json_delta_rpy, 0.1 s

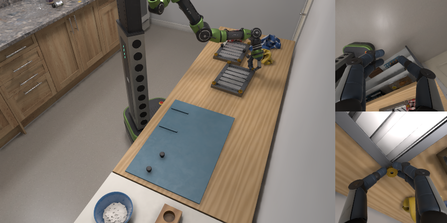R 604 -466 905, 0 1 -100, -2 100 1, 16, tips 0 -18 144, 12 11 145, -12 19 147. L 541 475 998, 0 0 -100, 100 -4 0, 30, tips 0 24 145, 12 -23 146, -12 -23 147. Base. Camera -544 -1564 1904, 30 66 -69, 91 -41 0

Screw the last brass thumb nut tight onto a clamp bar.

{"right": {"position": {"x": 0.7, "y": 0.3, "z": 0.1}, "rotation": {"roll": 0.0, "pitch": 0.0, "yaw": 6.1}, "grip": 0.17, "thumb": {"thumb_x": 0.0, "thumb_y": -1.4, "thumb_z": 0.1}, "index": {"index_x": 0.0, "index_y": 1.7, "index_z": 0.2}, "middle": {"middle_x": 0.0, "middle_y": 1.4, "middle_z": 0.1}}}
